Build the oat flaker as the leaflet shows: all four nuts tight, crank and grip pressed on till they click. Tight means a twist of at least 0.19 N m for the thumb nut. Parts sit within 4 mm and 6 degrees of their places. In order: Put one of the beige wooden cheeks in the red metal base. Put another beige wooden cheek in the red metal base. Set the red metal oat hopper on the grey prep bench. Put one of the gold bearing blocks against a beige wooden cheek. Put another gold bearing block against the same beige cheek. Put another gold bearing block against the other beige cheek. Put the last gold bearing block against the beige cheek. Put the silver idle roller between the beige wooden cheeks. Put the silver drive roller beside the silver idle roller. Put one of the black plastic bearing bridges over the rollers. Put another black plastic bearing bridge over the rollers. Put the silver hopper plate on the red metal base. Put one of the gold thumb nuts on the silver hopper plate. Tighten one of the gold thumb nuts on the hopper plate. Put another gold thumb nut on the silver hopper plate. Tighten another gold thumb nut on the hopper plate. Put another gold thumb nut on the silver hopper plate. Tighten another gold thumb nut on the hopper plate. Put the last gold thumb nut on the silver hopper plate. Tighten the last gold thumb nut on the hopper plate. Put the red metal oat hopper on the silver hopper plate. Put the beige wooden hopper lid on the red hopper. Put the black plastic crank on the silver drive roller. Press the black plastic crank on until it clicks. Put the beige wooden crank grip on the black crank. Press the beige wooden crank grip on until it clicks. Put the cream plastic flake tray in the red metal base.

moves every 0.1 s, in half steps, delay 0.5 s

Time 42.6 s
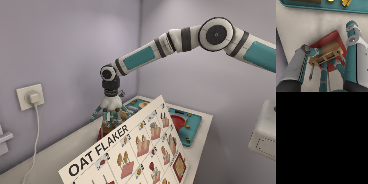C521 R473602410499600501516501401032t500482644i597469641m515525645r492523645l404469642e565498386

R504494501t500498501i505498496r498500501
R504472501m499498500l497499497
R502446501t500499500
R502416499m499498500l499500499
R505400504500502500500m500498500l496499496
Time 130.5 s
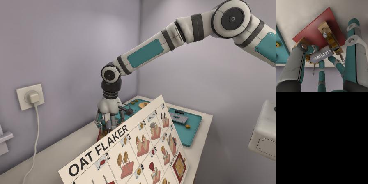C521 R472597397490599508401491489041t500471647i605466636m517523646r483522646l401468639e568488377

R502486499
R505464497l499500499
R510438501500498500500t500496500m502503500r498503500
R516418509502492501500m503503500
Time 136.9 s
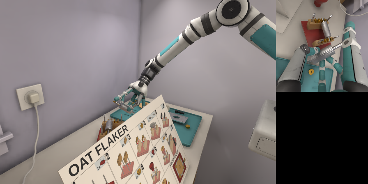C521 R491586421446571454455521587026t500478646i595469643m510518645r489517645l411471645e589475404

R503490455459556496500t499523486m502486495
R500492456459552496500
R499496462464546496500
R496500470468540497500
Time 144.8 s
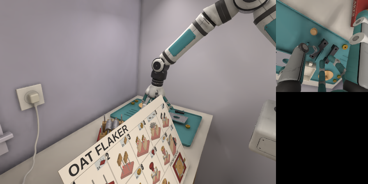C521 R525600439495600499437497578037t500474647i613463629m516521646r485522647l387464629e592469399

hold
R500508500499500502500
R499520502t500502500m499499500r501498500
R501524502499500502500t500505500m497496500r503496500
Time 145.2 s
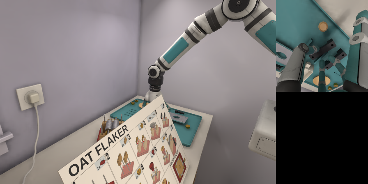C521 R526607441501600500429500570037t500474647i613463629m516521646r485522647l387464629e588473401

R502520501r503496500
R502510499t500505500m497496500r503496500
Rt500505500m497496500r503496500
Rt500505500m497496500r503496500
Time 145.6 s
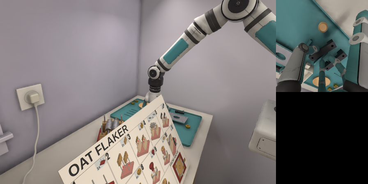C521 R526609441500600500429500570037t500474647i613463629m516521646r485521647l387464629e588474401

Rt500501500m497496500r503496500
Rt500503498m498498498r502498498l501500500
Rt500507495i498501502m496495496r503495496l503501502
Rt500512494i494502505m495493495r505493495l506502505
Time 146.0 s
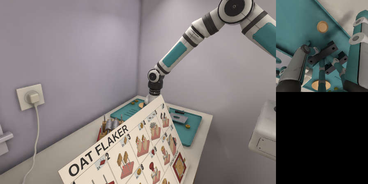C521 R526612441499600500429500570025t500480647i613463629m513517647r488517647l387464629e587476402

Ri493503506l506502505
Rt500511495i494502505l506502505
Ri494502505m496492496r504492496l506502505
R502494501i494502505l506502504
R502474501i494502504m497492496l506502504
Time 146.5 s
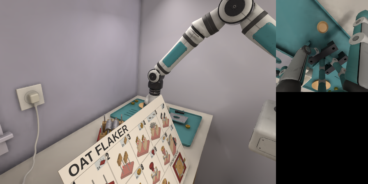C521 R526612441499600500429500570021t500481646i611464631m510515646r490515646l390464631e587476402

R502448501500504500500i495502503r503492496l507502504
R499420498500510500500l507502504
R493402494500516500500i495502503l507502504
R481396486500522500500i494502503l506502503
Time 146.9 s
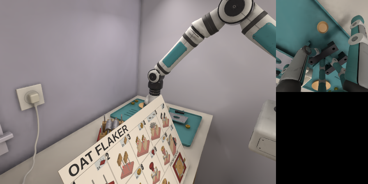C521 R526612441499600500429500570021t500482646i603466637m510515646r490515646l397467637e587476402

R467400478498526499500i494502503l505502503
R449416466498528499500
R433430460498528499500i496501502l503501502
R422448452498530499500
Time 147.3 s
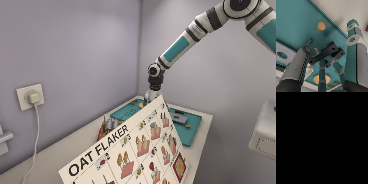C521 R525596440499600500434500575021t500482646i598468641m511515646r490515646l405469642e592469398

R416462446499532502500
R412474443499532502500
R412482443500530500500
R412490445498528499500
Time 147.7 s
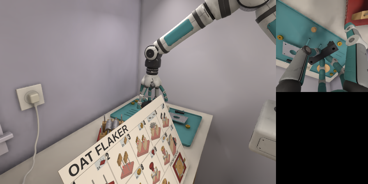C521 R515578434500600499450500587021t500482646i592470644m511515646r490515646l410471645e593465392

R412498445498526501500m498492496r502491496
R419516449499522502500
R432532455499518502500
R460540472499512502500
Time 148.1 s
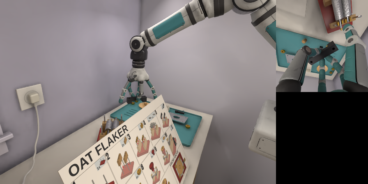C521 R495572422500600499472501596021t500482646i590471645m511515646r490515646l411471645e584471388

R486536490
R502520501
hold
R504498501
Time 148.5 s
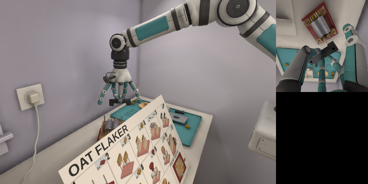C521 R477576411500600499489501599021t500482646i590471645m511515646r489515646l411471645e572484385

hold
hold
R502498501498500499500
hold
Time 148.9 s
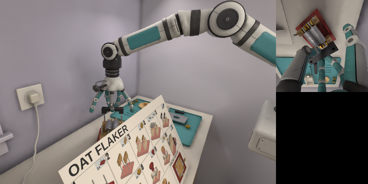C521 R475581409499600498491502600021t500482646i590471645m511515646r489515646l411471645e570487385

R504502501498500499500
R504504499
R502506499t500511494m499491497
R502508499
R502508501
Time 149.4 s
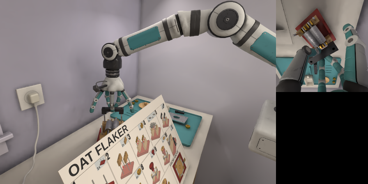C521 R475581409499600498491502600021t500482646i590471645m511515646r489515646l411471645e570488385

R504508501
R504508499
R504508499
R502508501
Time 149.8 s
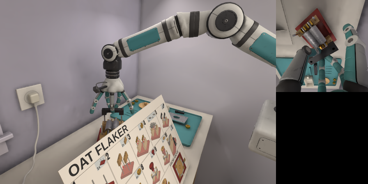C521 R475583409500600497491503600021t500482646i590471645m511515646r489515646l411471645e570489386

R502510501
R502512499m499492496r501492497
R502512499
R500514500
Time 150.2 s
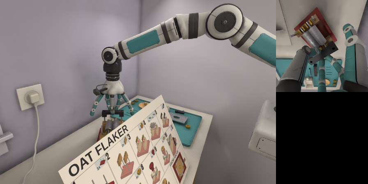C521 R476585409500600497491503600021t500482646i590471645m511515646r489515646l411471645e569489386

R502510501
R504508499
R504508499
R502508501
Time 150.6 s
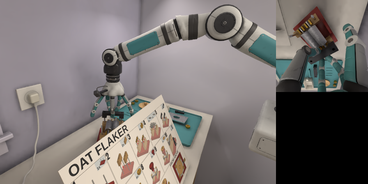C521 R476588409500600497491503600021t500481646i590471645m511515646r489515646l411471645e569490386

R502508501
R502508501
R504508499
R504506499
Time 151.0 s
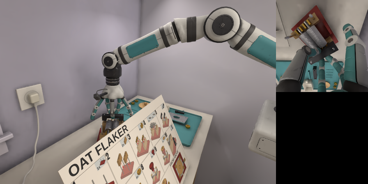C521 R475591409500600497491503600021t500481646i590471645m511515646r489515646l411471645e568491386

hold
hold
hold
Rt500506497m500496498r501496498
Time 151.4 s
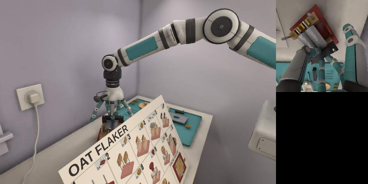C521 R475593409500600497491503600021t500482646i590471645m511515646r489515646l411471645e568492386

Rt500500501m500499500r500499500
Rt500499500m500501500r499500500
Rm501500500r499500500
Rt500499499m501500499r499501499
Rt500498500m501500500
Rt500496500m503502499r497502499
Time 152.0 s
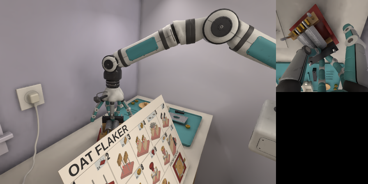C521 R475593409499600497491503600021t500482646i590471645m511515646r489515646l411471645e568492386

Rt500495501m503502500r497502500
Rt500495501
Rt500495501m501501500
Rr500500501
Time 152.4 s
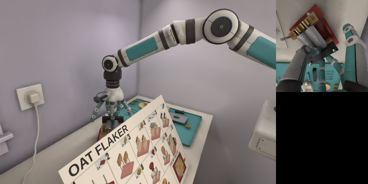C521 R475593409500600497491503600024t500481646i590471645m511517646r488517646l411471645e567492386

Rm499500500
Rr501500500
Rt500498501
hold
R502486501t500495501i511496494m502502500r498503500l488496494
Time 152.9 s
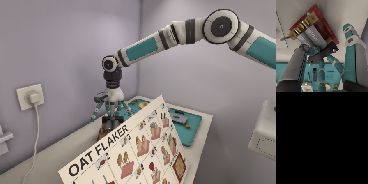C521 R475593409500600497491503600031t500476646i590471645m514519646r486519647l411471645e567492386

R502464501t500494501i513496492m502503500l485495491
R511444514501494498500t500497501i516495489m502503501l487496492
R526432533501482496500t500501500i512496491l491497493
R544444555499472496500i510497493l490497492
R558468571500464494500i506498495l491497493
R568492580498456491500i504499496
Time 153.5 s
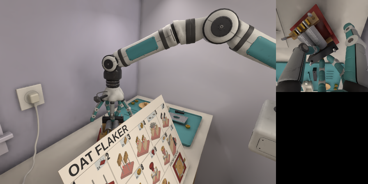C521 R476589410500600497490503599037t500471647i599468640m515520646r485521646l400468640e568491386

R570504583499452489500
R570512583497450489500l499499499
R568520580497448489500l498499498
R565534575495450488500
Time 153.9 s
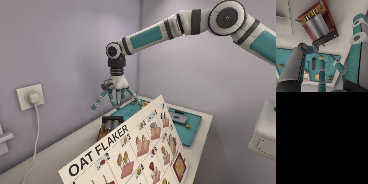C521 R484580420504600497472503596038t500473647i610464631m515522647r485521646l390465632e573485390

R561550568495452490500l499500499
R551566552496458491500i500500501
R539580532496466493500
R525576516497476495500i500500501
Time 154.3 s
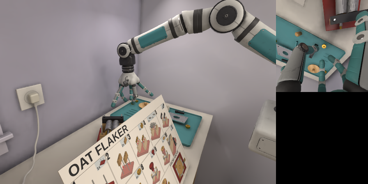C521 R500584440513599498436510576038t500473647i612464629m515522647r485522646l388463630e577484397

R515558506499486498500
R508532500
R506512500i501499499
R502500501500500500500i502499498
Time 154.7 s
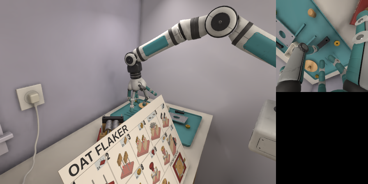C521 R510599450520598499418517554038t500473647i613463629m515522647r485522646l387464629e576490404

hold
Ri501500499
R504506499
R507520498
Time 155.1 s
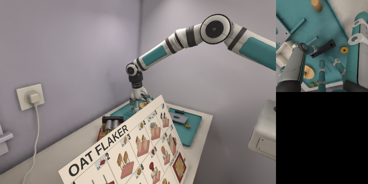C521 R511605450521598500416518551038t500473647i611464631m515522647r485522646l387464629e575493405

R509528498t500504500m498497500r502498500
R508528500t500505500m497495500r502496500
R508520500t500505500r502496500
Rt500505500m497495500r503496500
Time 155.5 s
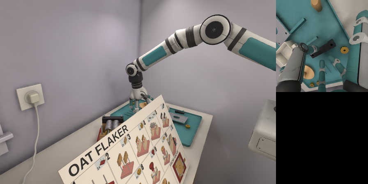C521 R511606450521598500416518551038t500473647i613463629m515522647r485522646l387464629e575494405

Rt500505500m497495500r503496500
Rt500505500m496495500r503496500
Rt500500499m499499499r503496500
Rt500504498m498497498r501498499
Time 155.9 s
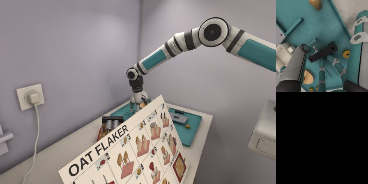C521 R512612450521598500416518551030t500477647i613463629m513518647r486519646l387464629e574496406

R502498501t500508496i497501503m496494496r503496497l503501503
Rt500513494i494502505m494491495r504494495l506502505
Ri494502505m494490495r505492495
Ri494502505l506502505
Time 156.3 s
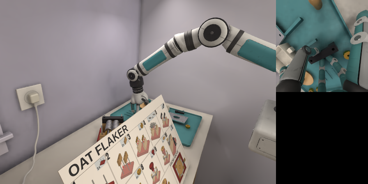C521 R512612450521598500416518551023t500479647i613463629m511516648r489515647l387464629e574496406

Ri494502505l506502505
R502484501i494502505l506502505
R502462501499496502500i494502504m496490495r504492496l506502504
R501434496499484504500i494502504l506502504
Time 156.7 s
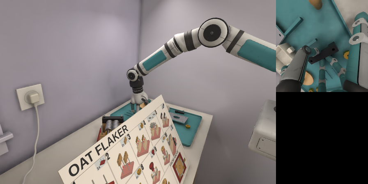C521 R512612450521598500416518551021t500481647i607465634m510515647r490515646l393465634e574496406

R500410492496466505500
R493396481494450507500i494502503r503492496l506502503
R487400467492440506500
R479414452494436507500i495501502l504501502
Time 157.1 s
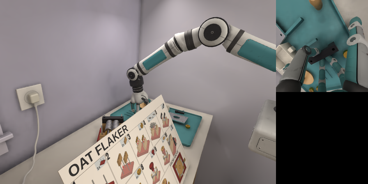C521 R512609450520598500415518550020t500481647i602467639m510515647r490515646l399467639e575494406

R471430442493434508500i495502502l505501502
R470446433496432507500
R468460430496432505500
R465470427498432506500
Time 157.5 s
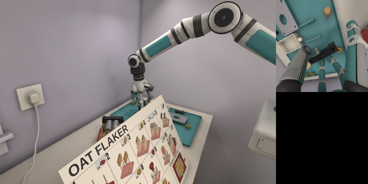C521 R510589446516599502403515518020t500481647i594469643m510515647r490515646l406470643e580481400

R465478427498434506500
R465480427500434506500
R465484427501432504500
R464486423503432505500i499500501m497489494
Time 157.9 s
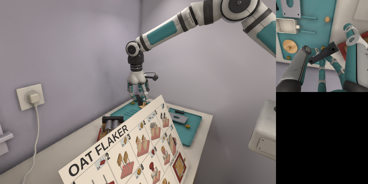C521 R503577432509599505406510468020t500481647i590471644m510515647r490515646l410470644e583473392

R461492420503432503500
R460494415505434504500
R457498410507434504500
R457508410508438502500
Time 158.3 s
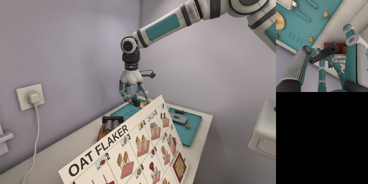C521 R494573417502600508432507427020t500481647i590471644m510515647r490515646l410470644e583470384

R458524417506446502500
R470536439504460501500m497490495r502491496
R486540469504478501500
R498528491501490502500
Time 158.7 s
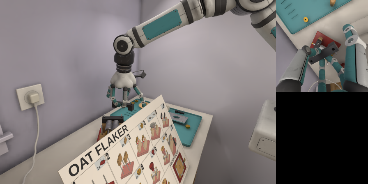C521 R484572396494599512482510402020t500481647i589471645m510514647r490515646l410470644e582470376

R502512499
R504500501
hold
hold
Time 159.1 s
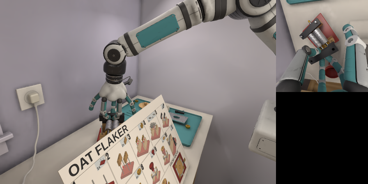C521 R478579385491599513506514401020t500481647i589471645m510514647r490515646l410470644e577475370

hold
R504498499
R504500499
R504502499
R504504501
R504506501
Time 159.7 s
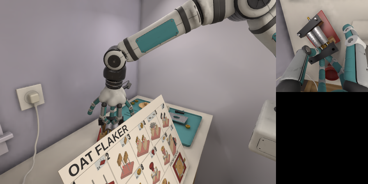C521 R478581385490599513507514401020t500481647i589471645m510514647r490515646l410470644e576475370

R502508501
R502508499
R502508499
R504510499m498489495r501491496
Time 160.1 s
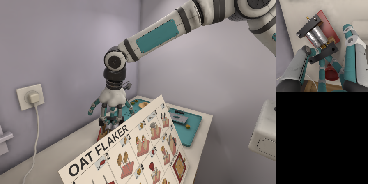C521 R478582385490599513507514401020t500481647i589471645m510514647r490515646l410470644e576475370

R504510501
R502508501
R502508501
R502508501
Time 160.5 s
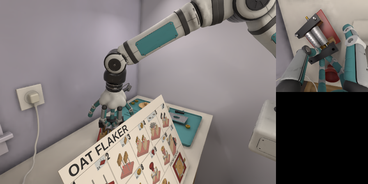C521 R478585385490599513507514401020t500481647i589471645m510514647r490515646l410470644e575476370

R504508501
R504508501
R502510499
R502510499
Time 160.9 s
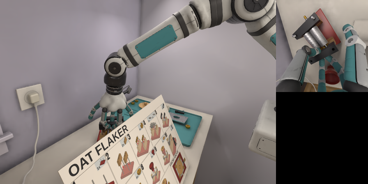C521 R478587385490599513507514401020t500481647i589471645m510514647r489514646l410470644e575477370

R502508501
R504508501
R502508501
R502510501
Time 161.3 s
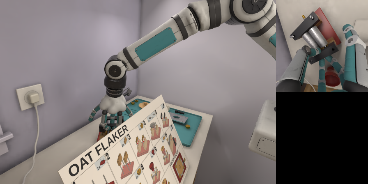C521 R478590385490599513507514401020t500481647i589471645m510514647r489514646l410470644e574478370

R502508501t500512494m499490496
R504504501
hold
hold
